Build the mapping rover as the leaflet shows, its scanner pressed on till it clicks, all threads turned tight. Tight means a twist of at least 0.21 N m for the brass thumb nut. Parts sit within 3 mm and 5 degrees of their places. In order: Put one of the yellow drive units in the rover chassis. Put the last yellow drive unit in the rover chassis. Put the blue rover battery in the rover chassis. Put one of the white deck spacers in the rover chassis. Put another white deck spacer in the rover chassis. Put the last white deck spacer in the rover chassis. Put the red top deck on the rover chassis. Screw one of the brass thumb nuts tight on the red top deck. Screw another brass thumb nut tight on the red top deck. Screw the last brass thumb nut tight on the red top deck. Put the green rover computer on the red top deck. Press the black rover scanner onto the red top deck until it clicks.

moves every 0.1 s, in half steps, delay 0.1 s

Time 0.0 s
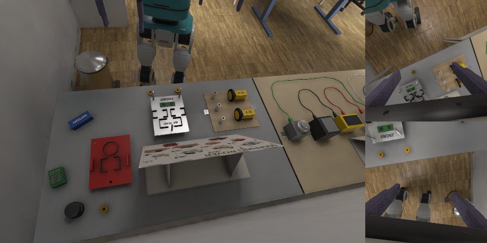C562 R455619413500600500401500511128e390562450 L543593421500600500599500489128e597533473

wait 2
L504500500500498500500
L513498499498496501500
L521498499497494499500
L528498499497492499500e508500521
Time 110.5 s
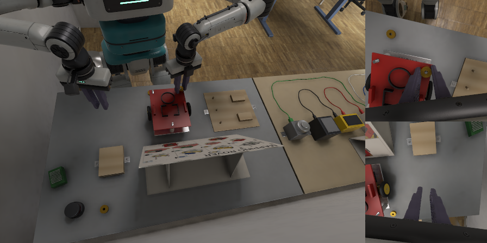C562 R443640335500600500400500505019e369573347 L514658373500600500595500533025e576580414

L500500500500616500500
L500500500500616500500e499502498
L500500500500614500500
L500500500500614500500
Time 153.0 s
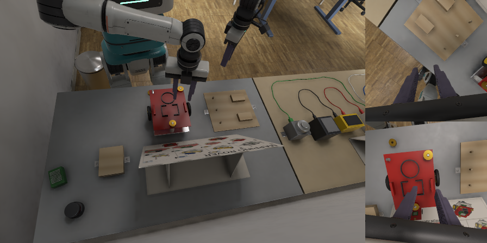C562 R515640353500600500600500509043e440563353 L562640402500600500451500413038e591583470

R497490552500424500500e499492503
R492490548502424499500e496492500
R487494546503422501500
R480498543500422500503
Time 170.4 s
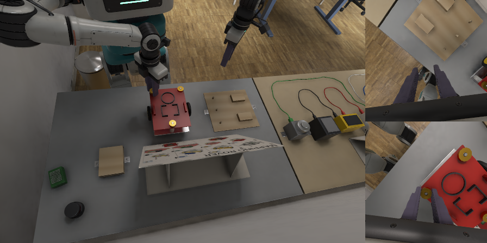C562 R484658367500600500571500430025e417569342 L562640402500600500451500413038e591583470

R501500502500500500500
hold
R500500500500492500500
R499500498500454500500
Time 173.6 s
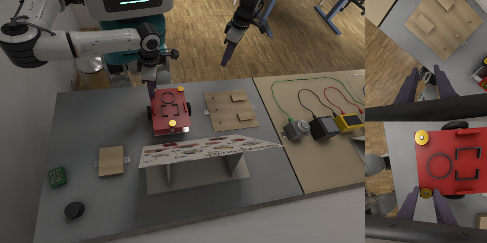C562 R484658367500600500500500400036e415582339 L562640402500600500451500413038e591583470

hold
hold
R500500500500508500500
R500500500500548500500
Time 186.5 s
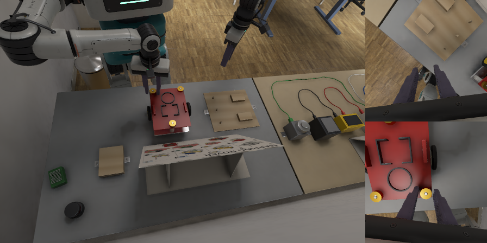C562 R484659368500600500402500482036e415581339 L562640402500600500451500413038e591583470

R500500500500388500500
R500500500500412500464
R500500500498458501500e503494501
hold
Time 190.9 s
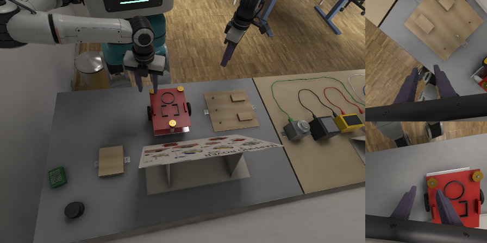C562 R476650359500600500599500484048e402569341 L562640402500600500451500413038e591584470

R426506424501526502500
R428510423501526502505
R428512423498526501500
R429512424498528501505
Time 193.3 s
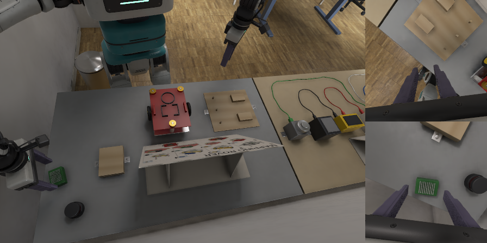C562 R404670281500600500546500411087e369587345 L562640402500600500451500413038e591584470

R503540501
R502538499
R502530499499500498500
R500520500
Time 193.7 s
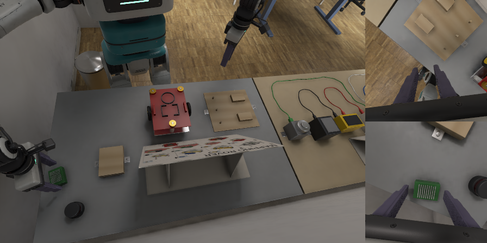C562 R404678281500600500546500411087e371590345 L562640402500600500451500413038e591584470

R500508500
hold
hold
R498500501500500500460
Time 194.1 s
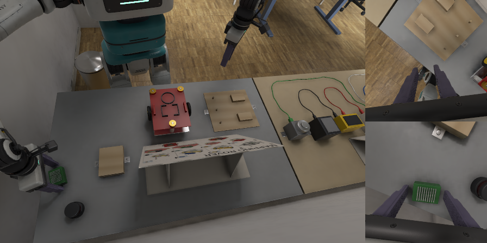C562 R404680281500600500546500411087e371591345 L562640402500600500451500413038e591584470

R498502501500500500460
R500502500500500500460
R500500500500500500460
R500500500500500500490
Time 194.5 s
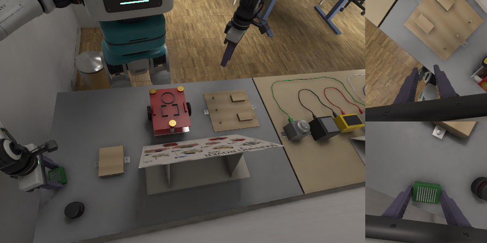C562 R404680281500600500546500411063e370591345 L562640402500600500451500413038e591584470

R500500500500500500490e503490498
R500500500500500500490e503492498
hold
hold
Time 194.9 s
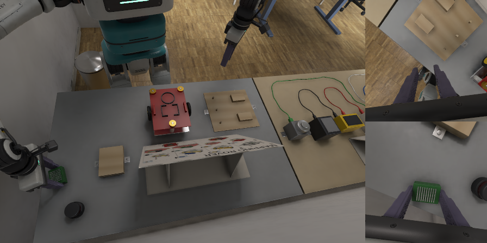C562 R404680281500600500546500411063e371590345 L562640402500600500451500413038e591583470

hold
hold
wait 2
R507476503500498500500
R516454511500494500500
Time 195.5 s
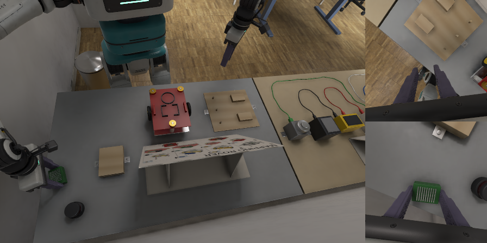C562 R404680281500600500546500411063e370589345 L562640402500600500451500413038e591583470

R540442527500486500500
R563442541500478500500
R576446549501472502500
R581452553503470501500
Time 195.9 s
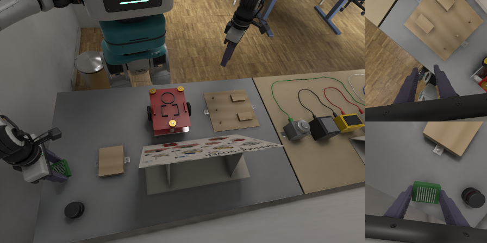C562 R412669286500600499555499416063e369584346 L562640402500600500451500413038e591583470

R585456556502468499500
R586460554502468499500
R586462554502470499500
R587466556502470499500e537478488
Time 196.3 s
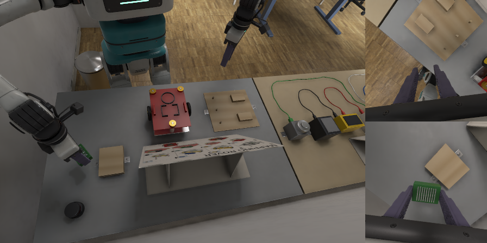C562 R433658300500600500575500434063e374579344 L562640402500600500451500413038e591583470

R587468556500468500500e545474488
R586470557500468500500
R588470558502468499500
R588472558502468499500
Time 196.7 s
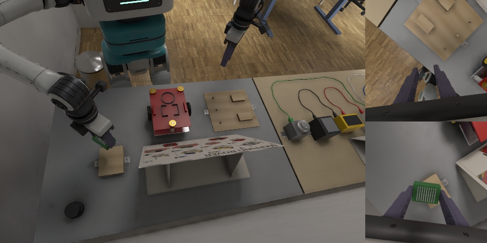C562 R449652311500600499587500451063e382575342 L562640402500600500451500413038e591584470

R590474557500466500500
R590476557500466500500
R590478557502468499500
R588482558502468499500
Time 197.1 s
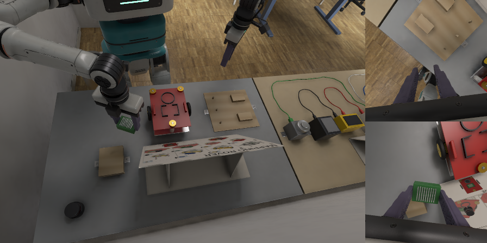C562 R469647323499600500597501475063e396572340 L562640402500600500451500413038e591583470

R589486560499468498500e579488505
R591490558499468498500e582490510
R590496557500466500500e582498514
R583508554502468499500e578510515
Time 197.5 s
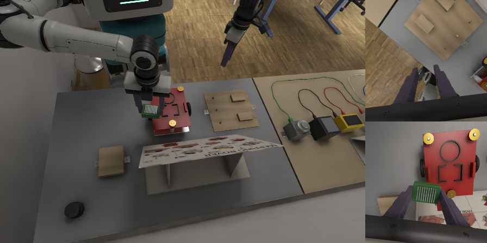C562 R489643336500600500600500499063e414570341 L562640402501600500451500413038e591583470

R564522542501476497500e560514512
R540532527499486498500
R519522512499494498500
R507508503
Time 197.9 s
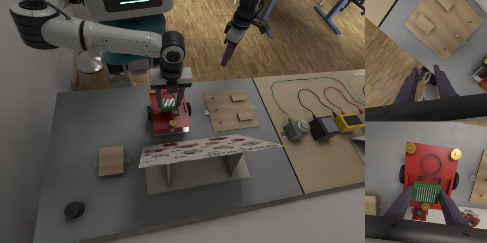C562 R503648346499600500598501518063e429573345 L562640402500600500451500413038e591583470

hold
hold
R499518498
R497534499
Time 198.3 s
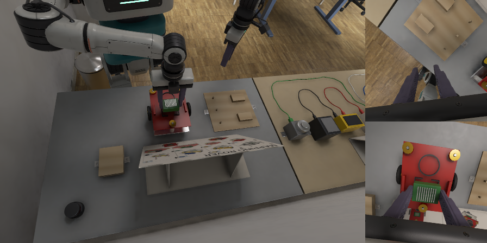C562 R504649346500600500598500518063e429574344 L562640402500600500451500413038e591583470

R498528501
R500512500
R500506500
R500508500
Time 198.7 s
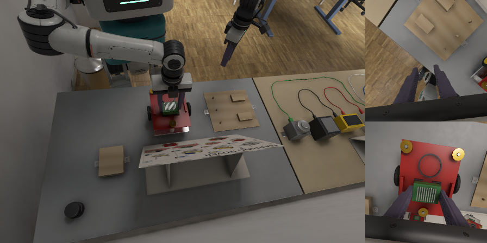C562 R503654346500600500598500518063e429576344 L562640402500600500451500413038e591583470

R500512500
R500512500
R500508500
hold
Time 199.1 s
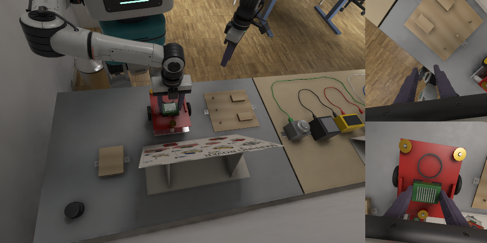C562 R503656346500600500598500518063e429577344 L562640402500600500451500413038e591583470

hold
R500502500500500500512
hold
hold
hold
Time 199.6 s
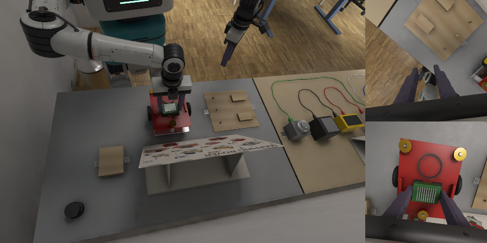C562 R503657346500600500598500518075e429577344 L562640402500600500451500413038e591583470

hold
hold
R500486500
R500460500
R483444487498502501500
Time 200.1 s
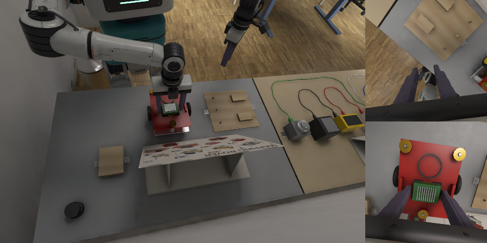C562 R503653346500600500598500518075e429575344 L562640402500600500451500413038e591583470

R452446469496504500500
R427462451494506499500
R415482440492506498500
R412498435490506499500
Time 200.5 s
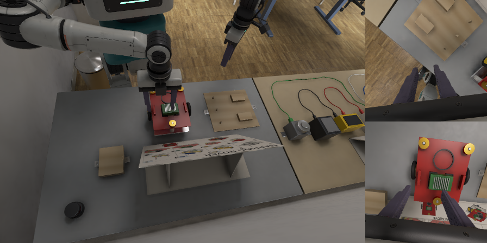C562 R489644336501600495599499514075e414570341 L562640402500600500451500413038e591583470

R412506432491506501500
R416510430493506500500
R418512426493508500500
R422516424491508501500
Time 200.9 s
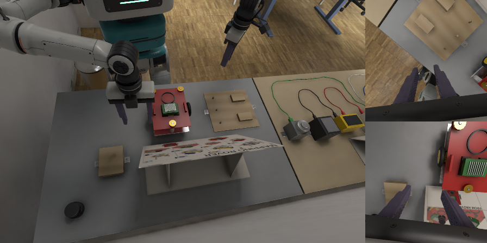C562 R471646321502599489600499509075e396571340 L562640402500600500451500413038e591583470

R425518422491506501500e445506506
R426520419491506501500
R429518417488508500500
R432522415488508500500
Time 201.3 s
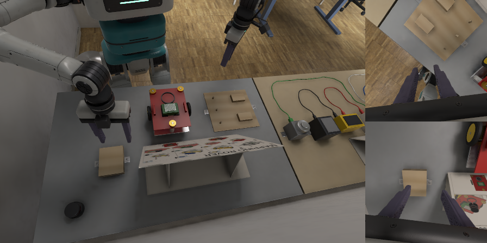C562 R455650303501598482600500504075e384574342 L562640402500600500451500413038e591583470

R436522413490506499500
R437524412491506501500
R441526410491508501500
R445528409491508501500
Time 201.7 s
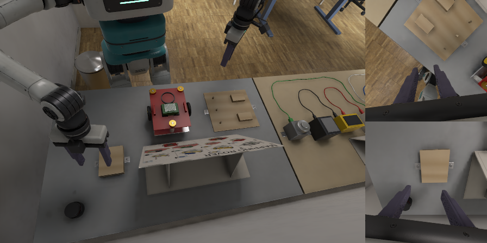C562 R441656284500597476600500499075e380578342 L562640402500600500451500413038e591583470

R446528406488506500500
R450528406488506500500
R456530407491506501500
R464532416491506501500
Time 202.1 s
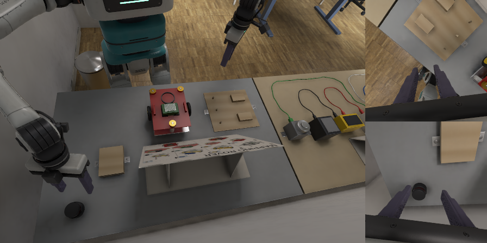C562 R430662263498595470600500494075e384584340 L562640402500600500451500413038e591583470

R473532434491504501500
R485522457
hold
R503502498
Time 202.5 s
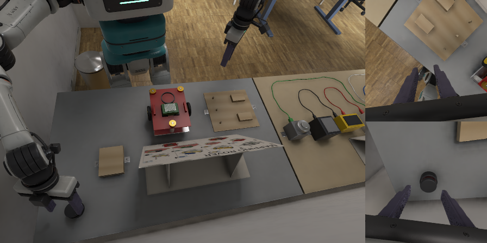C562 R426667253497594467600500493075e389589339 L562640402500600500451500413038e591583470

R502500499
hold
hold
R501520502
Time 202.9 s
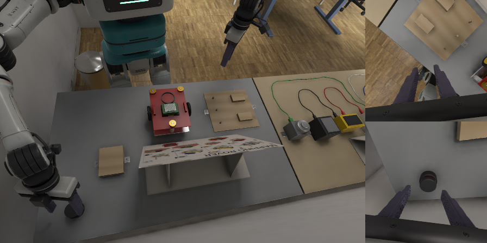C562 R426667253497594466600500493075e389589339 L562640402500600500451500413038e591583470

R501540502
R500550500
R502548499
R500536500
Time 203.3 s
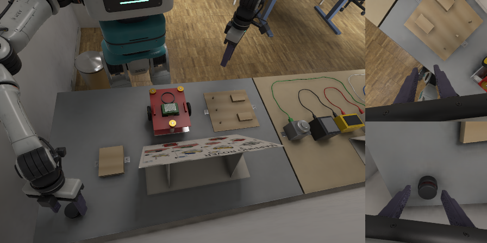C562 R426677253497594466600500492075e391594339 L562640402500600500451500413038e591583470

R500522500
R500510500
hold
hold
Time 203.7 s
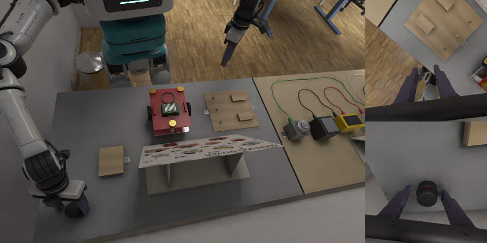C562 R426680253497594466600500493075e392596339 L562640402500600500451500413038e591583470

R500500500500502500460
R500500500500502500460
R500500500500500500460
hold
hold
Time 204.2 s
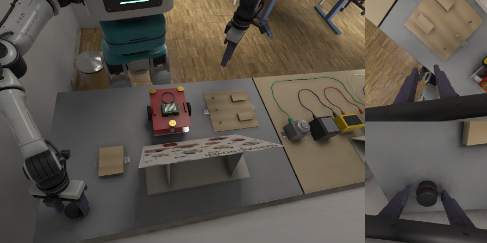C562 R426680253497594466600500492072e392596339 L562640402500600500451500413038e591583470

R500500500500500500460
R500500500500500500490
R500500500500500500490
R500500500500500500490
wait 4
R503478508e487480501
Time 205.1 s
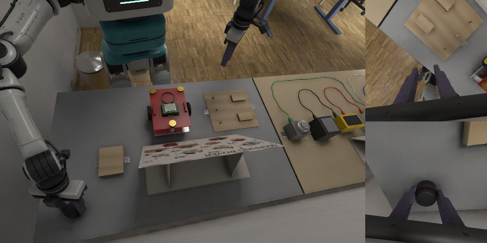C562 R426680253497594466600500492051e392596339 L562640402500600500451500413038e591583470

R506456520500498500500e468460506
R515444547500494500500
R527446573500490500500
R535452589500490500500
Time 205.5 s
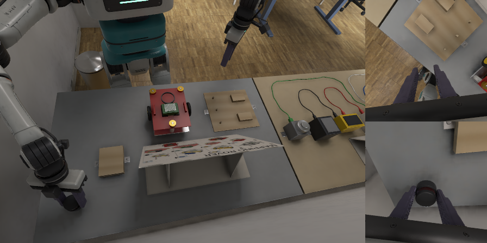C562 R428671261498594465600500495051e385589340 L562640402500600500451500413038e591583470

R538456594502490499500
R541460595503488501500
R544464593503488501500
R547466593503488501500
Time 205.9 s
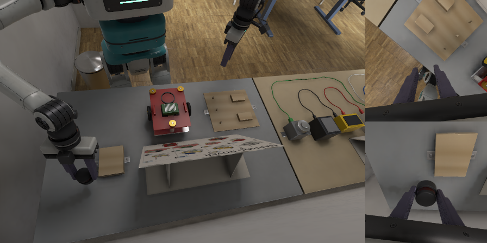C562 R438661283502594465600500505051e374580344 L562640402500600500451500413038e591583470

R549468592503488501500e500474504
R553470592503488501500e510474501
R556470592502488499500e513480499
R559470590500488500500e523478495
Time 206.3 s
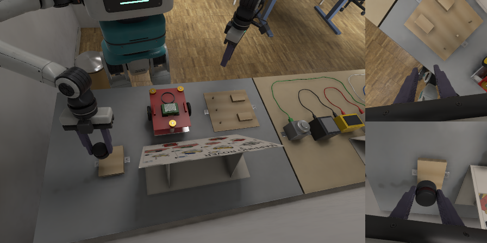C562 R449654304505594465599500514051e374575345 L562640402500600500451500413038e591583470

R560474588501488502500e537478491
R563476585503486501500e546478490
R566478586502486499500e551478491
R568480585502488499500e560478491
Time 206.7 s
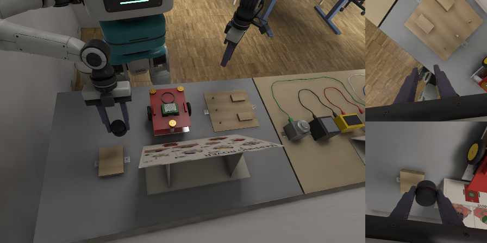C562 R463648323508594466597500523051e384570343 L562640402500600500451500413038e591583470

R570480581500488500500
R572482580500488500500
R574486581502488499500
R579488578502486499500
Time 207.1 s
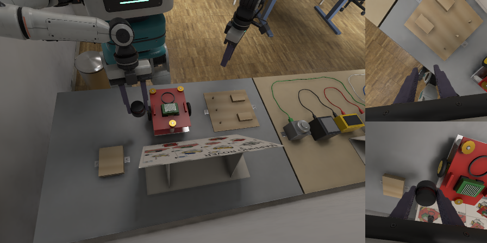C562 R478644341511594467595500532051e400566342 L562640402501600500451500413038e591583470

R579494573500488500500e591486509
R580500570500488500500e591490514
R578508567502488499500e588502516
R559522553502490499500e570512513
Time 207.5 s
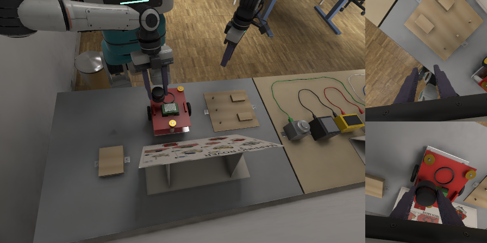C562 R495644356513594469592501540051e421564344 L562640402501600500451500413038e591583470

R540532534e549516510
R520522516
R505508504499498498500
R500500500
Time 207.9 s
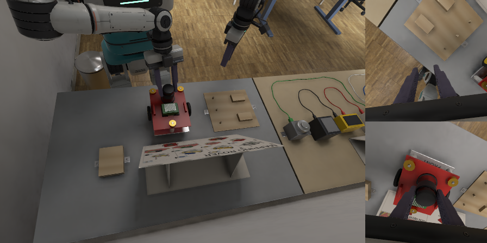C562 R501649361514594469591500542051e428567346 L562640402500600500451500413038e591584470

hold
R500502500
R500516500
R500530500
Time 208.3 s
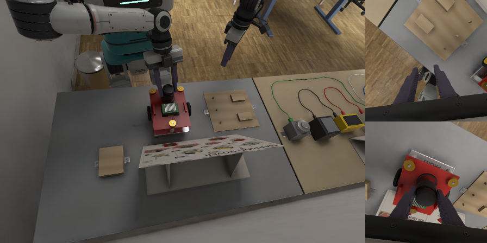C562 R501650361515594469590500543051e428567346 L562640402500600500451500413038e591584470

R502526499
R500514500
R500508500
R500508500
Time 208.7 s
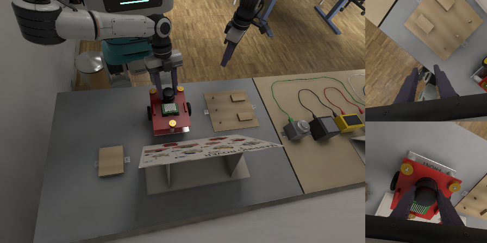C562 R501655361515594469590500543051e429569345 L562640402500600500451500413038e591584470

R500506500
R500504500
hold
R500502500
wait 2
R500508500
R500512500
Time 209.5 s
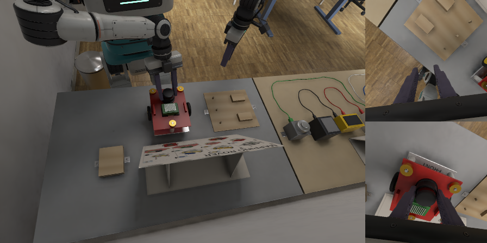C562 R501656361515594468590500543051e429570345 L562640402500600500451500413038e591583470

R500518500
R500524500
R500522500503500501500
R500522500
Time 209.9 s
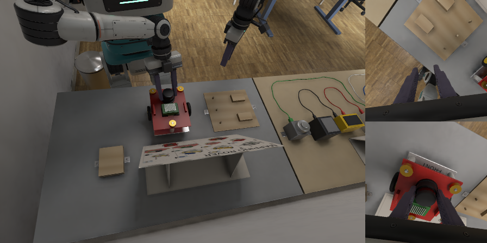C562 R501656361515593468590500543051e429571345 L562640402501600500451500413038e591583470

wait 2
R500514500
R500508500
R500502500
R500498500
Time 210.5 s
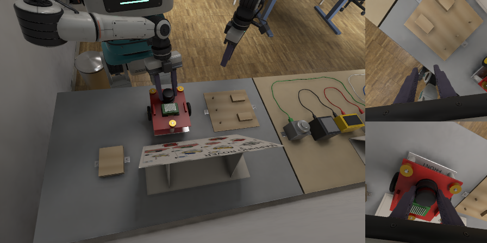C562 R501656361515594468590500543051e429571345 L562640402500600500451500413038e591584470

R500494500
hold
R500492500
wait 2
R500494500500500500512
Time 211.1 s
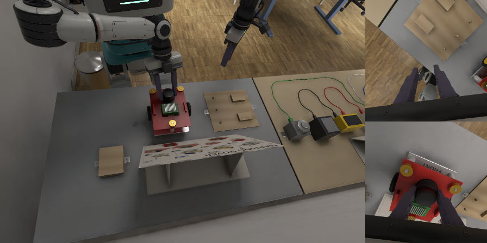C562 R501656361515594469590500543051e429571345 L562640402500600500451500413038e591584470

hold
hold
hold
hold
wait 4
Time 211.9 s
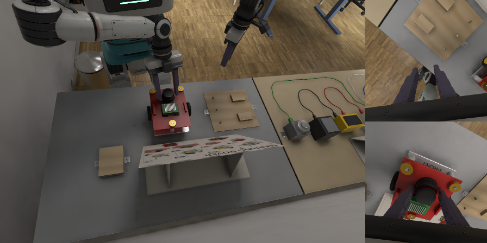C562 R501655361515594469590500543063e429570345 L562640402500600500451500413038e591583470

hold
R498488501
R498464501
R495438496500502500500
R488420489501506502500
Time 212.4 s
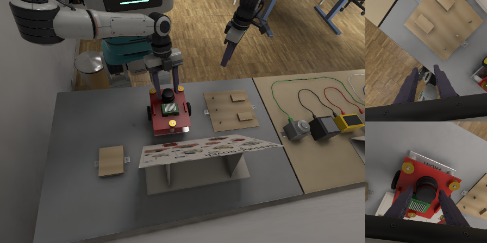C562 R501651361515594469590500543063e428568345 L562640402500600500451500413038e591584470

R471420473504510502500
R450434458508518502500e439468496
R432450448509524504500
R422464447510526505500
